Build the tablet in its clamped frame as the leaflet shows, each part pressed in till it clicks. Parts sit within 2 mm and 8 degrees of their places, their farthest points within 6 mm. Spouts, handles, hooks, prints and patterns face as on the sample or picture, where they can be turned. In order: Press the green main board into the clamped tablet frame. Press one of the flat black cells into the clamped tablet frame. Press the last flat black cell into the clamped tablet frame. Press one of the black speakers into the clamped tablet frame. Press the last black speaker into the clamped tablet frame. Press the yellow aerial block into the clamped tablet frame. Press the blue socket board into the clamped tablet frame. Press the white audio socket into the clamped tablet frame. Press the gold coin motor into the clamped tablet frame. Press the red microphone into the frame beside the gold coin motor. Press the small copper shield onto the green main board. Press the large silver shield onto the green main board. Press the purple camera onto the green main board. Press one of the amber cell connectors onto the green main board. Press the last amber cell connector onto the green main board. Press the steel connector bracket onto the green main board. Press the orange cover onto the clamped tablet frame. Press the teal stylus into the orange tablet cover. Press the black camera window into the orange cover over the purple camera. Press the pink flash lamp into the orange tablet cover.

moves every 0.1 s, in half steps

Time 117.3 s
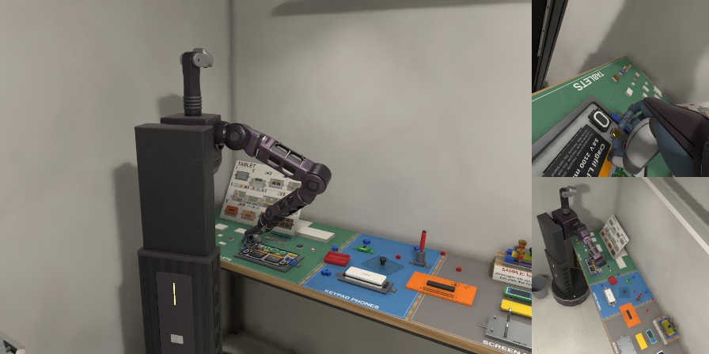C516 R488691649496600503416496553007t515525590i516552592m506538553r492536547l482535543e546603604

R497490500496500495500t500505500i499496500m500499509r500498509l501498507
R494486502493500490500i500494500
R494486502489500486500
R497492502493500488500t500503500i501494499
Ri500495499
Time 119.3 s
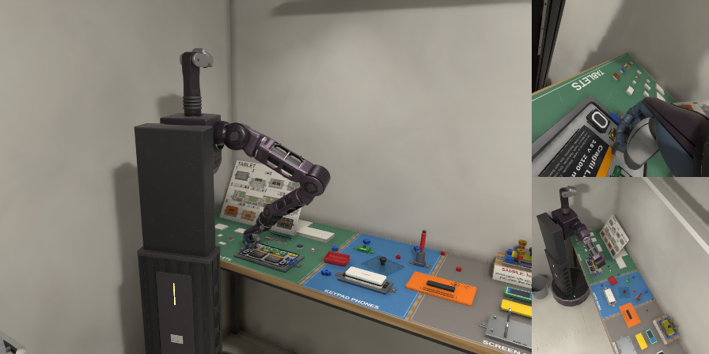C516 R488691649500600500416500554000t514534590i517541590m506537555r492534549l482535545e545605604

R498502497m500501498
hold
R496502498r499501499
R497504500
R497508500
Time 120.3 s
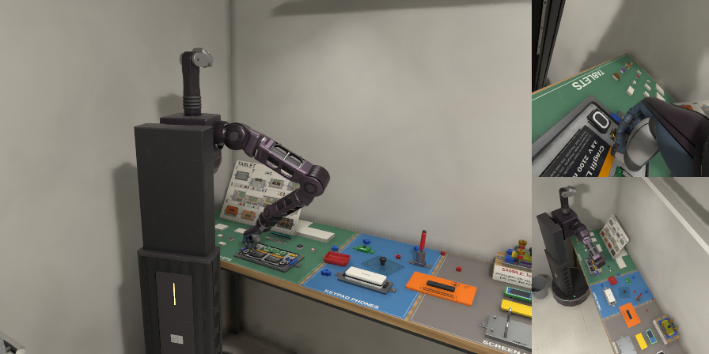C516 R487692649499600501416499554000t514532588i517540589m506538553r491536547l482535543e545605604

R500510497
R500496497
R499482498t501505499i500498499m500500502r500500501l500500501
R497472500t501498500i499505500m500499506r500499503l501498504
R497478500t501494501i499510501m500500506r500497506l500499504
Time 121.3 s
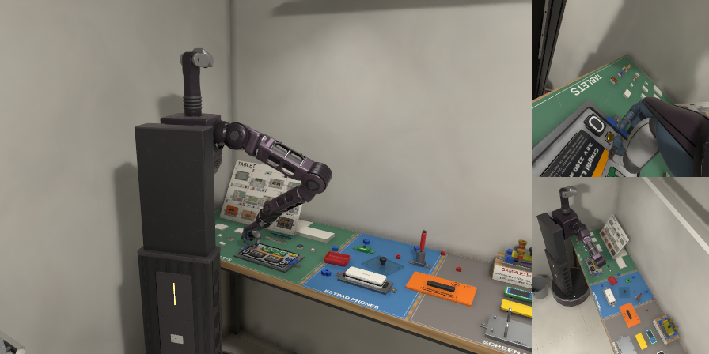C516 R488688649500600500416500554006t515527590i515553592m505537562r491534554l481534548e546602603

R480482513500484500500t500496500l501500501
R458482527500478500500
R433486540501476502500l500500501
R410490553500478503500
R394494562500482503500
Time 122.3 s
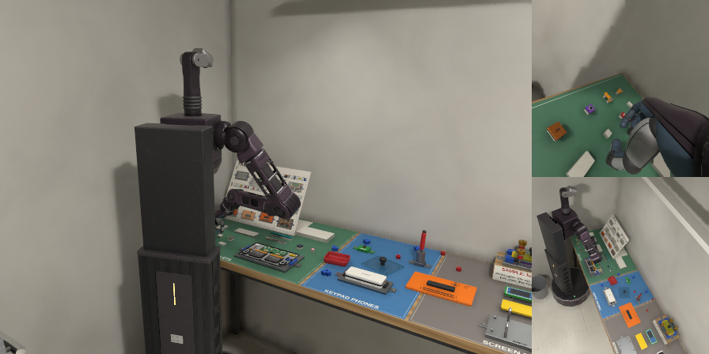C516 R445685675498600500408498538012t515523590i514556592m505537562r492534556l482533550e518637626

R419516548502524503500e407546510
R442520533502524503500
R468520517501520502500
R488512507502512499500
hold
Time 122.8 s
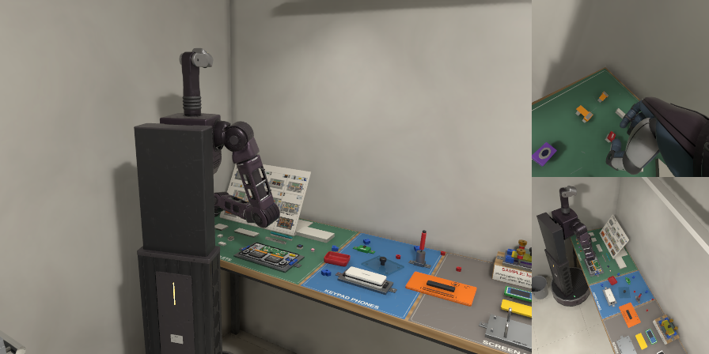C516 R432689683496600502416496554012t515523590i514556592m505537562r492534556l482533550e502644626

hold
R496508501
R494516502
R496516501
R497512500t500505500i501495500
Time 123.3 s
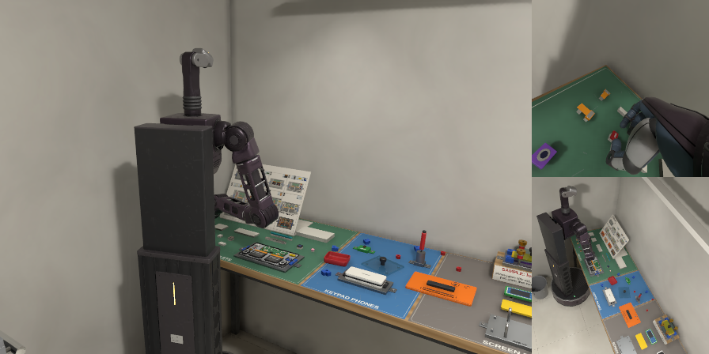C516 R431692683497600502416496554012t515523590i514556592m505537562r492534556l482533550e501645626

R499508498
R500506500i500495500
Ri500495500
Rt500501500i500495500
Rt500501500i501495500
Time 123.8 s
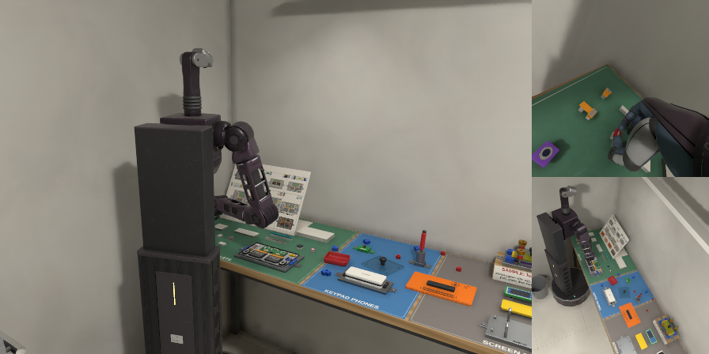C516 R431693683497600502416496554003t515528591i515549592m505537562r492534556l482533550e501645626

Rt500498499i500499499
Rt500502498i500497497m500500499r500500499l501500499
R502490499500494500500m500500497r500500497l501500498
R509478496500488500500t501504499i501496499
R529472486498482501500i501495499m500500497l501500498
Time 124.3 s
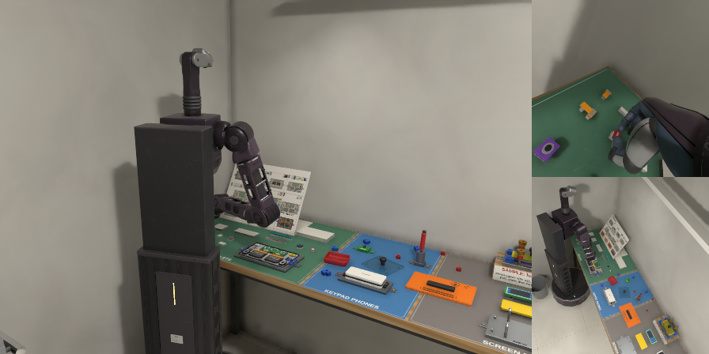C516 R432691683497600502414496551003t515527590i515548591m505537559r492534553l482533549e503644627

R554470475498478501500t501506498i501495498m500500497r500500498l501500498
R577474462500478500500t501507497i501494497r500500498
R592480456500480500500m500500497r500500498l500500498
R597488452500484500500r500500498l500500498
R598492451500490500500m500500498r500500498
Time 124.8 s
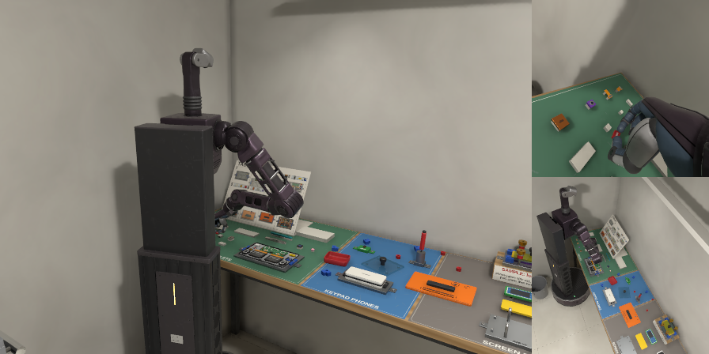C516 R453685673496600502406496534003t515527590i516547592m505537555r492533551l482533546e526631623

R598496451498498501500
R600500453498506501500m500501498r500501498l500501499
R600504453500512500500
R597506452499516498500
R588512457499520498500
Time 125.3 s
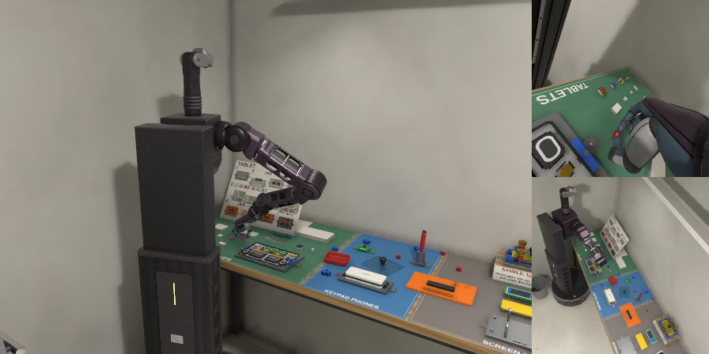C516 R480685659496600502408495540003t515527590i516547592m505538553r492534548l482534544e544609611

R572516463500522500500r500501499l500501499
R548520477500520500500
R523520488499516498500
R509512496499510498500
R500504500
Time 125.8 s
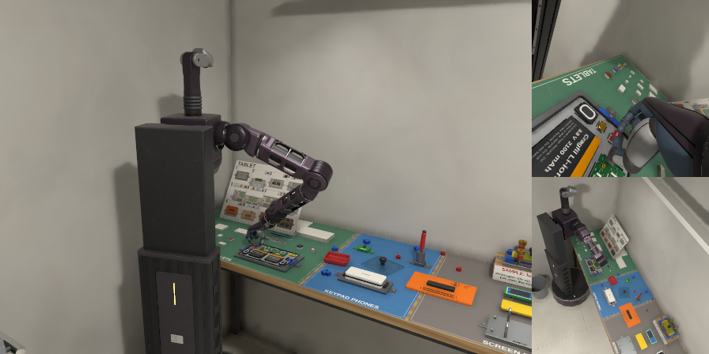C516 R491689653496600502416495554003t515527590i516547592m505538553r492535548l482535543e547602606

Rr499501499
hold
Rt501508496i501493496
R498504501500508500500t501510496i501492496
R498510501500516500500
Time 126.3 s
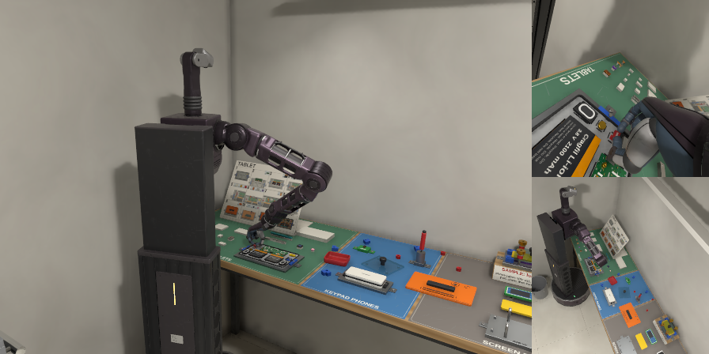C516 R492690653496600502418496558003t515527591i515547592m505538553r491536547l482535543e547602606

R497512500500512500500t501510495
R497508500t501507496i502493496
R498504501t500502499i500497499
Rt500498500i499501500
Rt500496500i499503499
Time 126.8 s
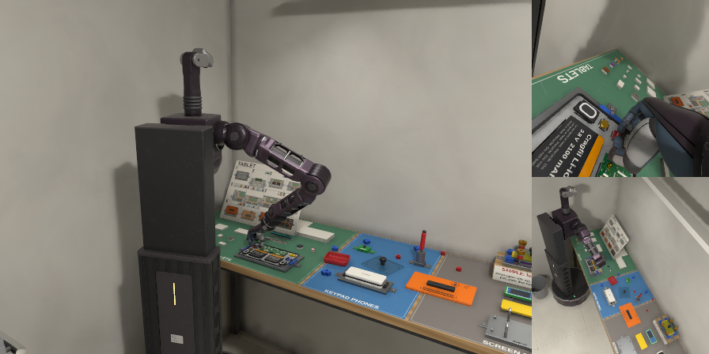C516 R491691653496600502420495560004t515527590i515548592m505538553r491536547l482535543e546604604

Rt500496500i499504500
Rt500499500i499505500m500499504r500499503l500500501
Rt500501500m500500505
R500500500m500499504r500500503
R502498499t500501500m500499504r500500503l501498503
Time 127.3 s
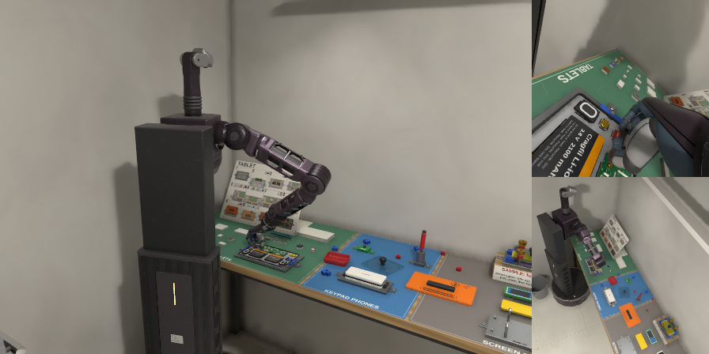C516 R492691653496600502420495560008t515525590i515553592m505537557r491535550l482535544e546604604

R499492498499500498500m500499504r500500503l500499503
R497488500496500495500t500505500i501494500m500500504r500499505l501499505
R496486501492500489500t500504500
R497488502489500486500i501494499
R500492503493500490500t500502500i501494499l500500501
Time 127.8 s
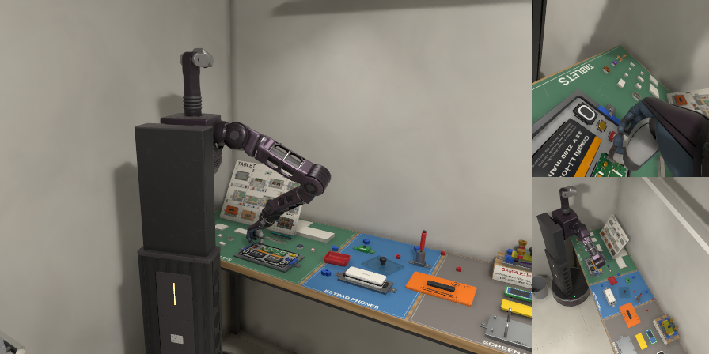C516 R492689653504600497420505560000t515529590i516547592m505536562r491534556l482533550e545604602

Rt500502500i501495499
Rt500503500i500496500
Rt500504500
R497500500500500497500t500504500
R496506501497492492500t500505500
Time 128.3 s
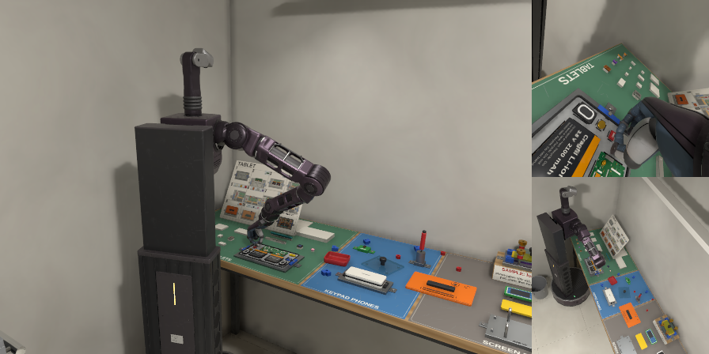C516 R492689653506600496420507560000t514533591i516543592m505536562r491534556l482533550e545604602

R496510501493484490500t500501499i500498499
R498514504494488492500t501502498i501496498m500500499r500500498l500500498
R498518501m500500498
R499518498505498506500m500500497r500500497
R500516497508500514500t500504498i500496498l501501498
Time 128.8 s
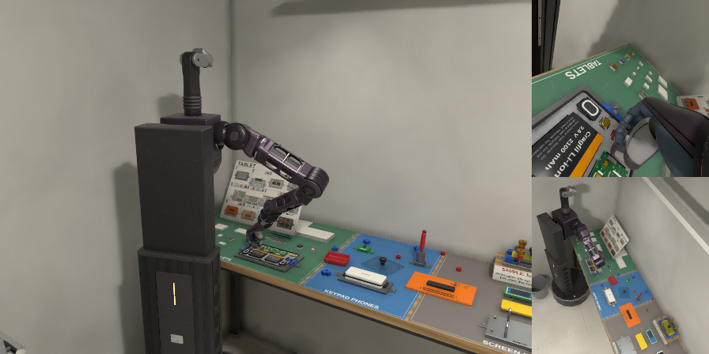C516 R492692653508600495416509554000t515533590i517542590m505536560r491534553l482533548e544607604

R502520496508500514500t501507497i501494497m500500498r500500498
R503524498506500511500t501509496i501493496m500500497r500500498l501500498
R503524498r500500498l500500498
R503522498500500500500t501509498m500500497r500500498
R502510496r500500498l500500498
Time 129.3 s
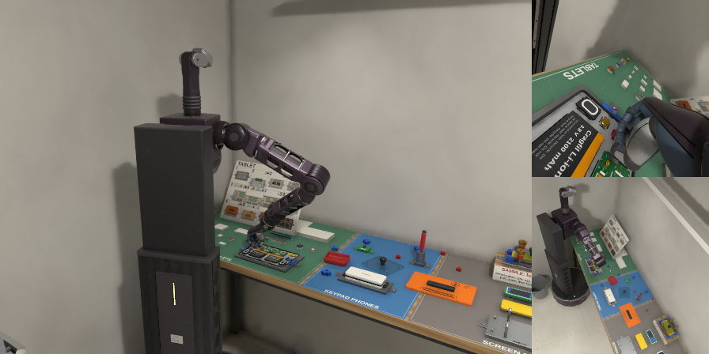C516 R492692654500600500416500554000t515533588i517542589m505536555r491534550l482534545e545605606

R502496496i500493498m500500498
R500482497t501505499i500496499m500500501r500500501l501500500
R499472498t500498500i499503500m500500505r500500503l501499502
R497476500t500493501i498509501m500500507l500499505
Ri498509501
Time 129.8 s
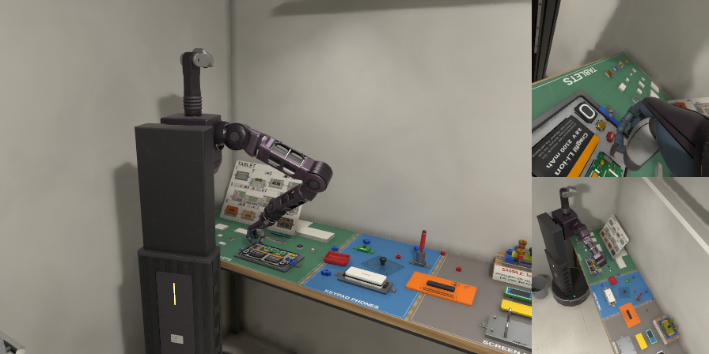C516 R492688653500600500416500554000t515530590i516548591m505536560r492534552l482532548e547602605

Rm500500503r500500502
Rt500498500
R498498501500498500500t500495500i499505500r500500502l500500501
R491490502500482500500t500494501i499506500r500500502
R481482502500462500500t500495500
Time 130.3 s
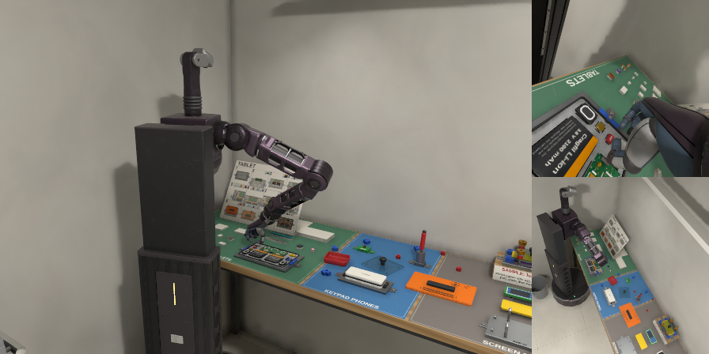C516 R491686653500600500411500546011t515523591i515556592m505536562r492534555l482532550e547601606

R460482503501450502500
R435484504500446503500
R411490504500454503500
R394498505500470503500
R389506506500496503500e440586507
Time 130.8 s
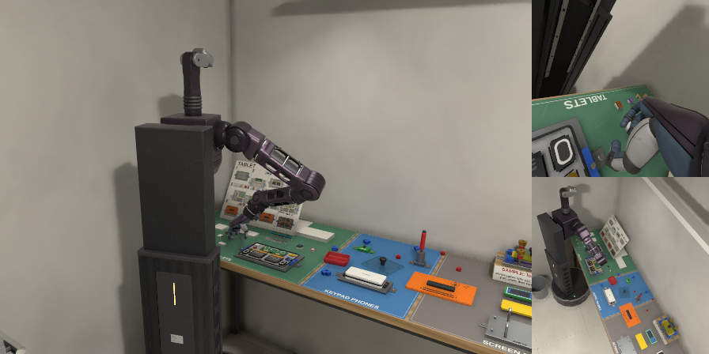C516 R470684654498600500401498510013t515522591i514557592m505536562r492534555l482532550e542613615

R391510504500518503500
R401516502501538502500
R420520500501552502500
R446520501501554502500
R473520500501548502500
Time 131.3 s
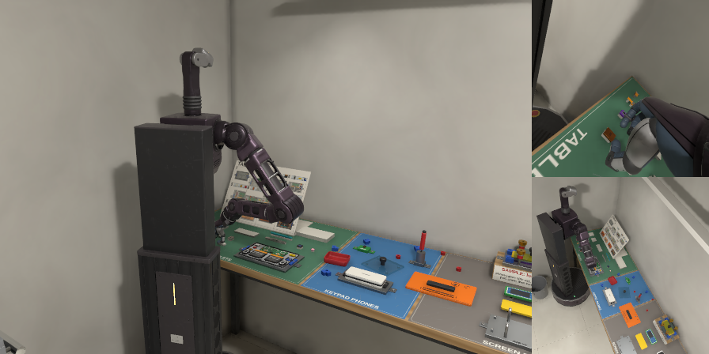C516 R449688655497600501412496547013t515522591i514557592m505536562r492534555l482532550e523631604

R490514500501530502500
hold
hold
hold
R497508502
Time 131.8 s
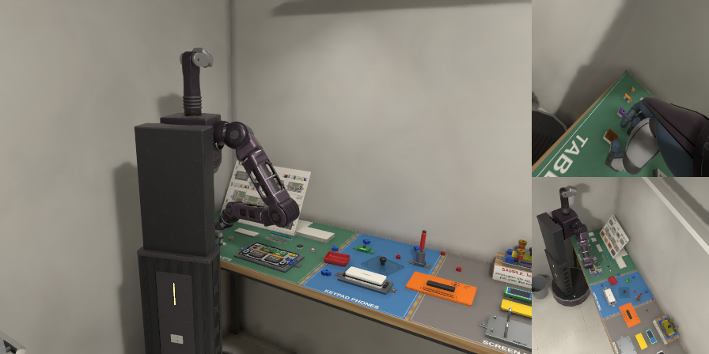C516 R449690655496600502416496554013t515522591i514557592m505536562r492534555l482532550e518632599

R494514502
R495516504
R498514501t500505500i500495500
R498508501
R498506501i501495500
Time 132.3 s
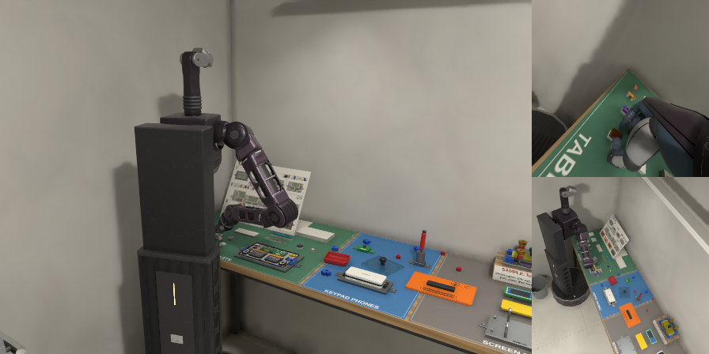C516 R448693655496600502416496554008t515525591i515554592m505536562r492534555l482532550e517633599

Rt500502500i501495500
Ri501495500
Rt500502500i500495500
Rt500499499i500499499
R500498500t500502498i500497497m500500499r500500499l501501499
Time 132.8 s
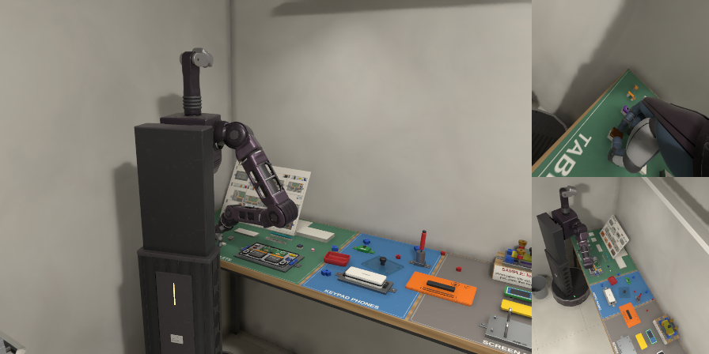C516 R448693655496600502416496554004t514526591i515549592m505536562r492534555l482532550e517633600

R503490500500492500500m500500497r500500497l501500498
R510478500500484500500t501504498i501496498l501500498
R533470500499478498500t501505498i501495499m500500497r500500498l500500498
R557466500499476498500t501506498m500500497r500500498l500500498
R584472499500476500500t501507498i501494498r500500498
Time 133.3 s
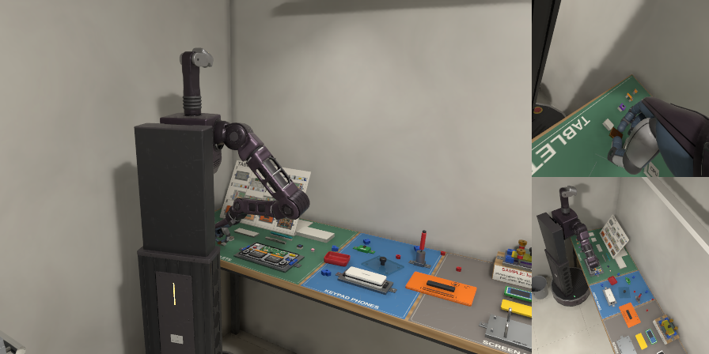C516 R458686655497600502408496539004t515526590i516548592m505536557r492534552l482533547e528627605

R603478498500480500500m500500497r500500498l501501498
R610486497t500507497i501493496r500500498
R610494497498498501500
R610500497498506501500m500501498r500501498l500500498
R609504498500514500500
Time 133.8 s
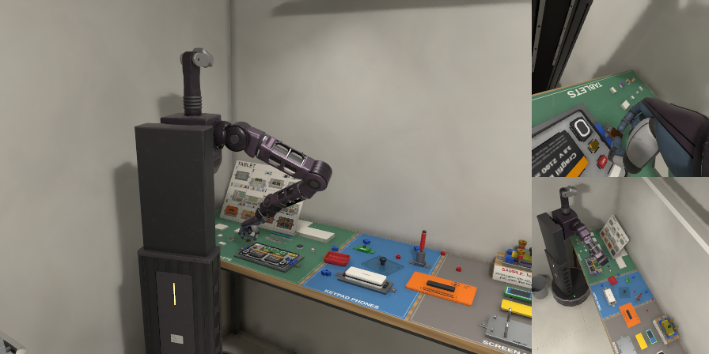C516 R488684653496600501407496536004t514526591i515549592m505537554r492534549l482534544e547603610

R599510498500522500500
R583516498500526500500
R553518498500524500500t501507497m500501499r500501499l500501500
R527518500500520497500
R507512500
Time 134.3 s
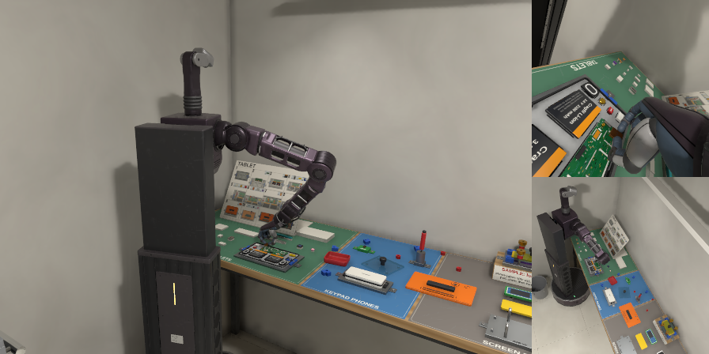C516 R504688653497600503415496553005t515526591i515549592m505538553r492535548l482534543e551594608

R500504500500504500500
hold
hold
hold
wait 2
R494498502
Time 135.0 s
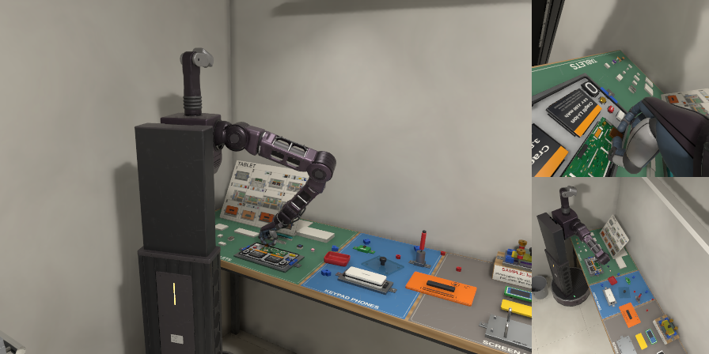C516 R504689653497600503416496554005t515526591i515548592m505538553r492535548l482535543e551594608

hold
R494498502
hold
hold
hold
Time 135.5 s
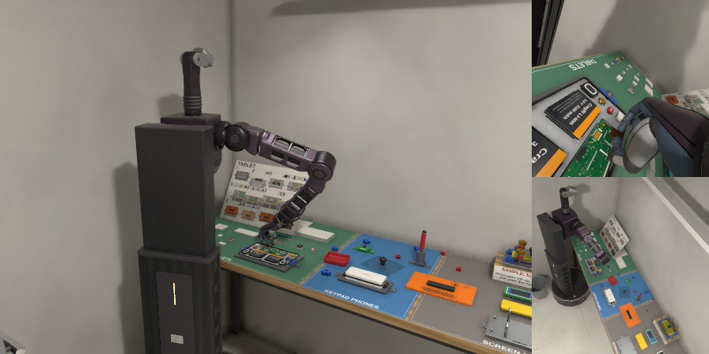C516 R504688653497600503416496554005t515526591i515548592m505538553r492535548l482535543e551594608

R499506498500510500500t501509496i502491495r499501499l500501499
R500512497500518500500
R499514498500514500500t501510496
R498510501t501507497i500493496
Rt500502499i500498499
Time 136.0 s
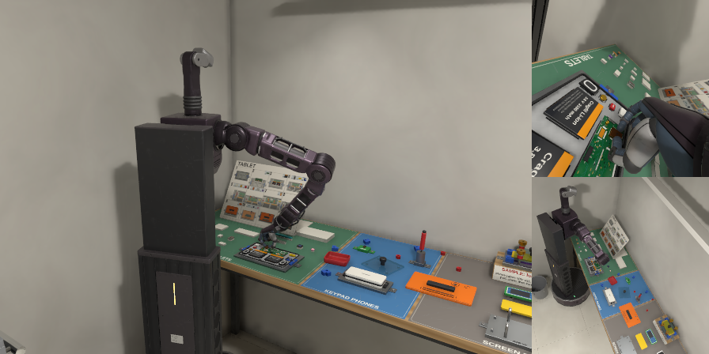C516 R504691652496600503421495562004t515527591i516549592m505538553r491536547l482536542e550595607

Rt500499500i500501500
Rt500496500i500503500
Rt500495500i500504500
Rt500498500
Rt500501500i499503500m500499503r500500501l500499501
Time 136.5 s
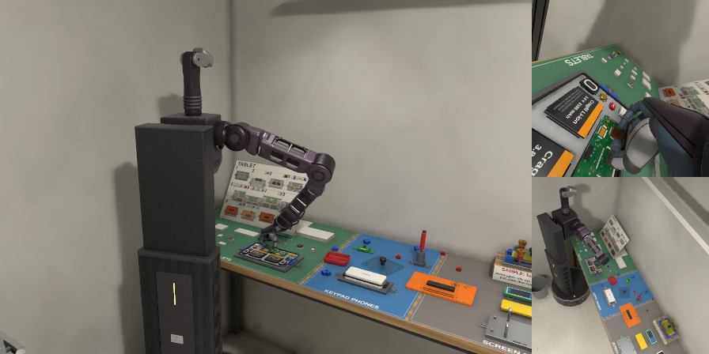C516 R504691652497600503421496562010t515523591i516553592m505538553r491536547l482536542e550595607

Rm500498506r500498505l501498503
R500498500499500498500m500498506r500499503l500499504
R499494498498500497500i499500499m500500505r500499505l500499503
R496488501496500495500t500505500i500494500m500500505r500499505l500499505
R492490503492500493500l501499504
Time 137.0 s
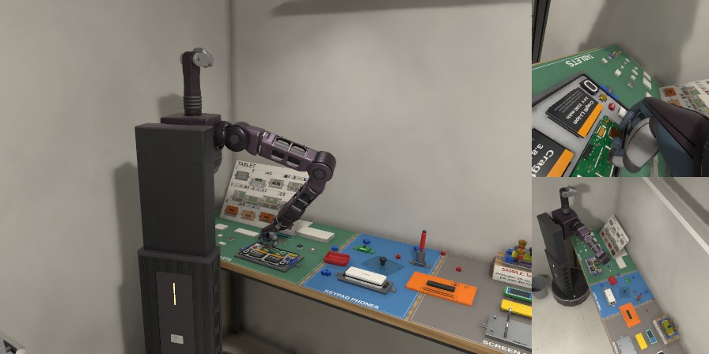C516 R505690652498600502421498561007t515525591i515553592m505536561r491534553l482533547e551594608

R492496503488500487500i500495500m500500502
R494500502487500482500i501494499
R498500504490502483500t500501500i501494499
Rt500502500
R498500501t500504500
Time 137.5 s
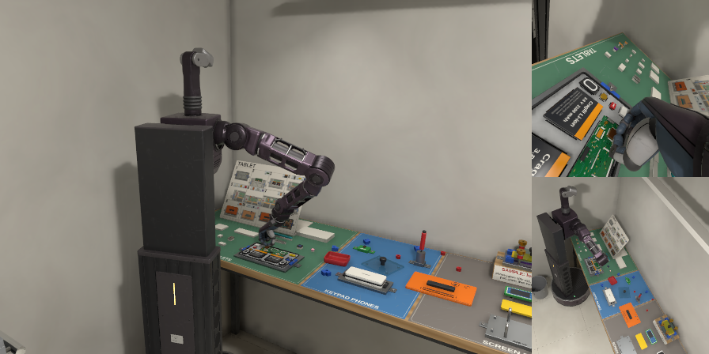C516 R504690652510599492422512562000t515530591i516543591m505536563r491534555l482533550e549597606

R498508501t500505500i500499500
R497514500501500502500t500505500
R497516500506500508500t500500499
R498518497510498513500t501503498i501497498m500500499l500500499
R498522497508498514500t501506496i501494497m500500497r500500498l500500498
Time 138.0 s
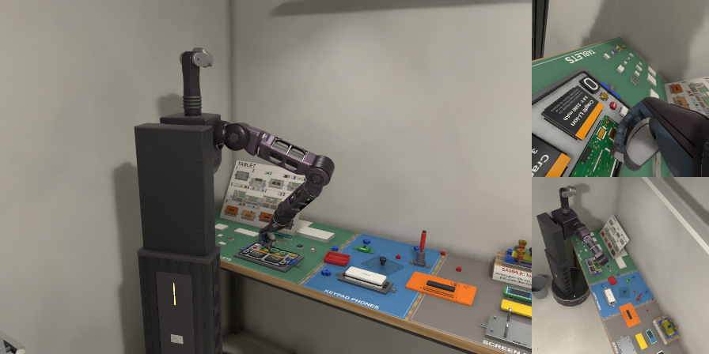C516 R504692653503600498421503562000t515532589i517542589m505536562r491534555l482533550e549597607

R500524497506500508500t501509496i501493497
R502524496m500500497r500500498l501500498
R502518496500500500500m500500497r500500498l501501498
R502508496t501509499r500500498
R502494496t501508499i500494499l500500499
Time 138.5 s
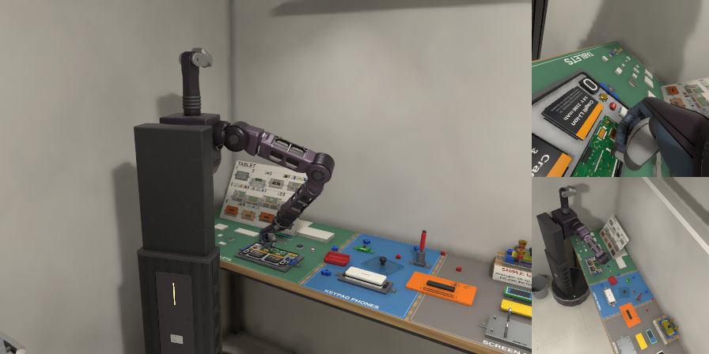C516 R504692652499600500421500562000t514534589i517542590m505536557r491534552l482534547e550596609

R500480497t501503500i500499500m500500501r501500500l501500500
R497472500t500497500i498506500m500500504r500500502l500500501
R496478501t500493501i497510501m500500505r500499502
Rr500500502l500500501
Ri499505501r500500502l500500501
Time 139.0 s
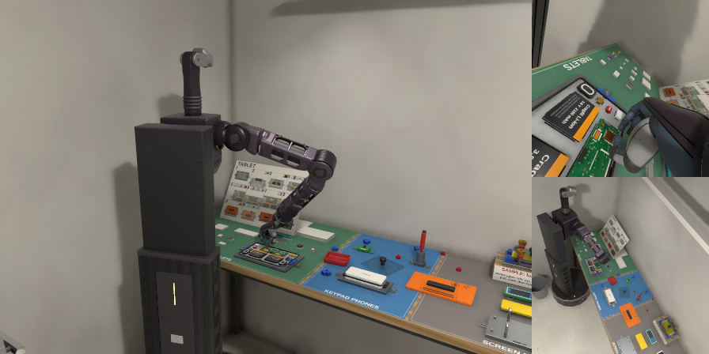C516 R504687652500600500421500562003t514528591i515551591m505536562r492533554l482533548e551592608

Rl500500501
Rl500500501
Rl500500501
R497500500l500500501
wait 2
R491490504500490500500t500498500i499502500
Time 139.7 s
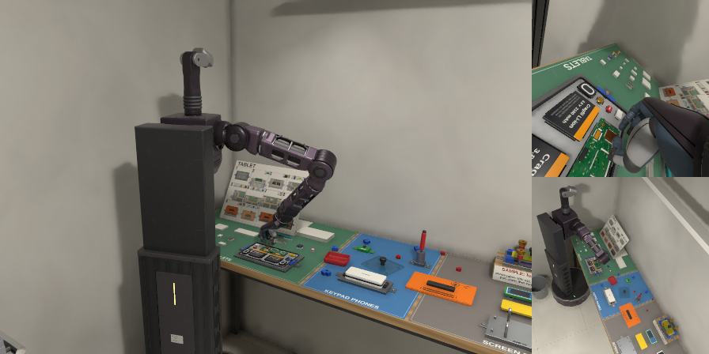C516 R505688652500600500421500562005t514527591i515552592m505536562r492533555l482533549e551592608

R480480510500480500500t500492501i499508500
R459480526500472500500
R437484542501468502500t500494500
R415490556501472502500t500498499
R401498564501480502500
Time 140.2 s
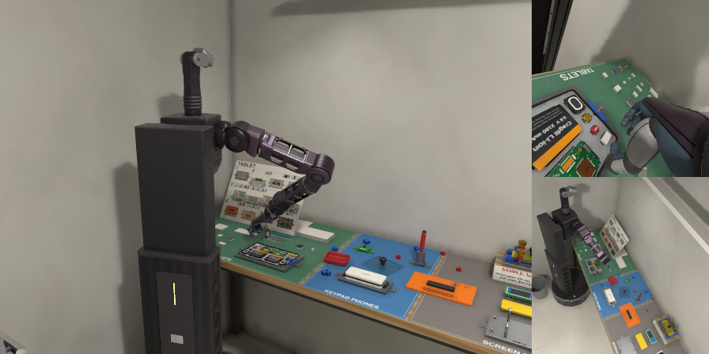C516 R492684660499600500409499542017t514519591i514560592m505536562r492533555l482533549e549600613

R397506570
R399510568501502502500
R410516560501514502500
R426518548501522502500
R450520530501522502500
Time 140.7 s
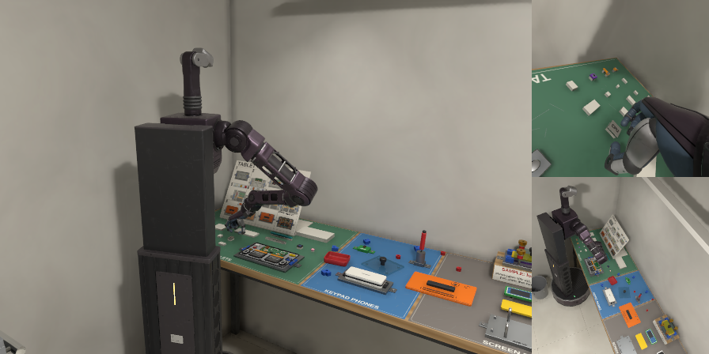C516 R470686676498600501410498544017t514519591i514560592m505536562r492533555l482533549e535623623

R472520516501520502500
R488514507501512502500
hold
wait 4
R500500500
hold
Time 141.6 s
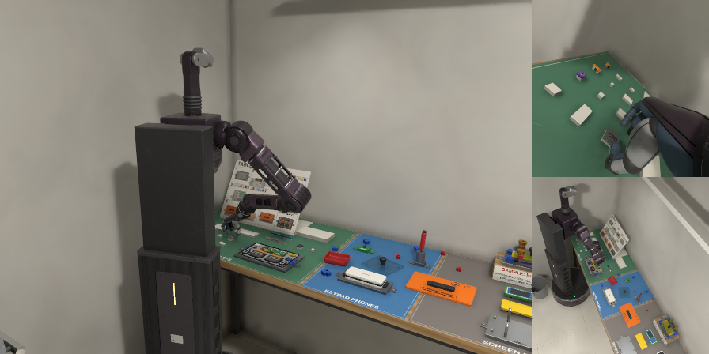C516 R465690679497600502416496554017t514519591i514560592m505536562r492533555l482533549e531627622

hold
hold
R497508500
R497516500
R498516501
R497512502t500505500i500495500l500499501
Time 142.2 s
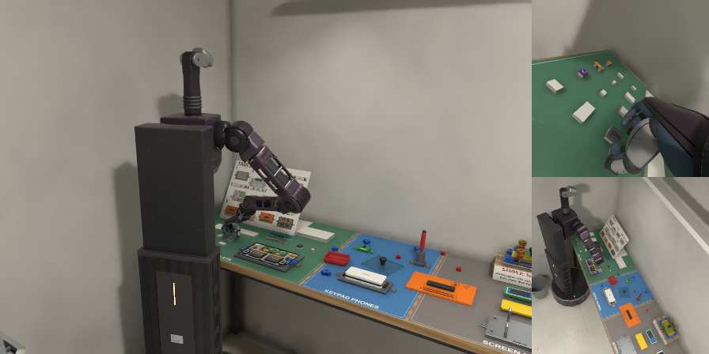C516 R464692679497600502416496554017t514519591i514560592m505536562r492533555l482533549e530628622

R498508501
R497506500i501495500
Ri501495500
Ri501495500
Rt500499500i500499500
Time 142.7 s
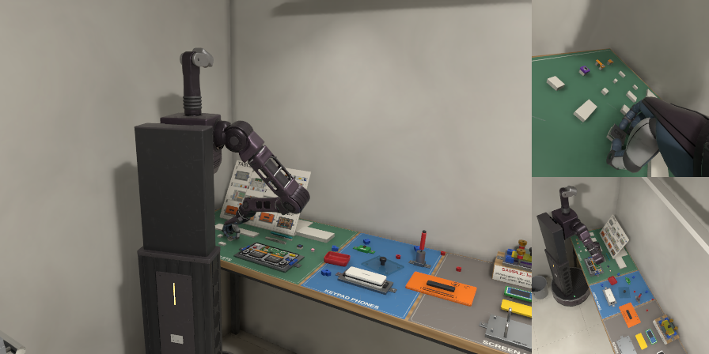C516 R464693679497600502416496554009t514523591i515553592m505536562r492533555l482532550e530628623

Rt500501499i500498499m500500499l501500499
R498498501t501504498i501496497m500500497r500500498l501500498
R500492500500494500500
R503484498500488500500t501504498i501495498m500500497r500500497l500500498
R513476490500490500500t500505498m500500497l500500498
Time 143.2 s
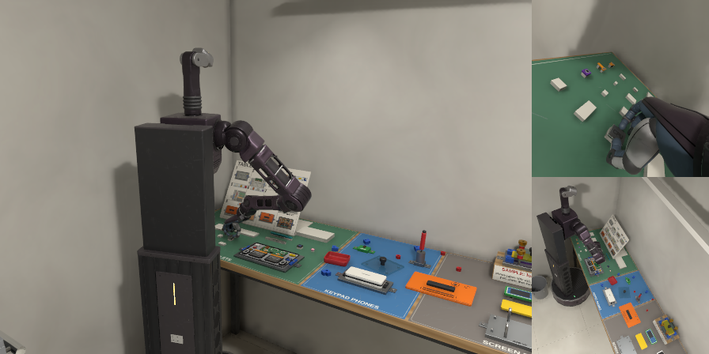C516 R465691679497600502413496549008t515524590i515552591m505536559r492533553l482533548e531627624

R527472482t500506498i500494498r500500498
R541472472499506498500m500500497r500500498l501501498
R552478463499512498500
R557484460500518500500i501493497m500500497r500500498l500500498
R559488458500524500500
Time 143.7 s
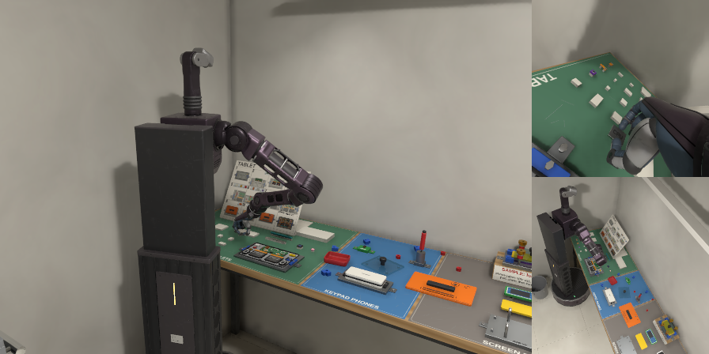C516 R478685670497600502418497558008t515524591i515552592m505536555r492533550l482533545e540616615

R559492458500532500500
R557494460500540500500t500506497m500501499r500501498l500501499
R557496460500550500500
R557500460500558500500
R557502460502568499500
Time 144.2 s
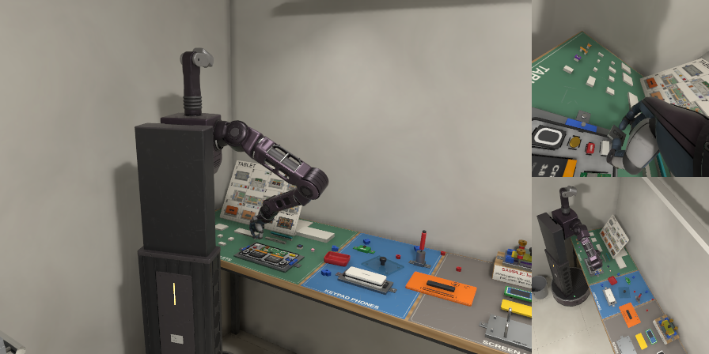C516 R492684660497600503445496584008t515524591i515552592m505537553r492534548l482534544e542606596

R558504461500576497500r499501499l500501499
R560506460499582498500e393520370
R562508459499588498500e366532381
R556514461500592497500e344544405
R543518470500588497500
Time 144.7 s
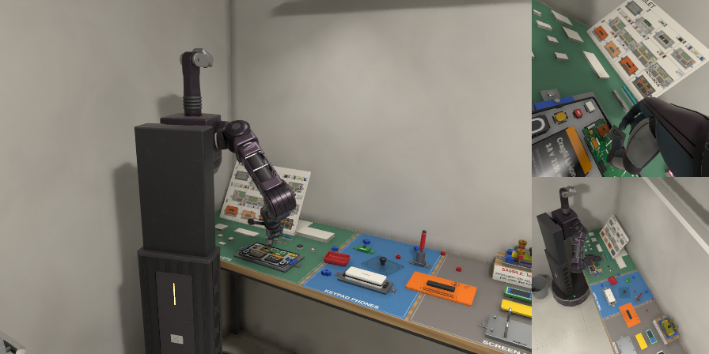C516 R508685649500600504517496598008t515524591i515552592m505537553r491535547l482535543e514611566

R526518481499572498500
R511518492499552498500
R503512500499528498500
hold
R497502502500502500500
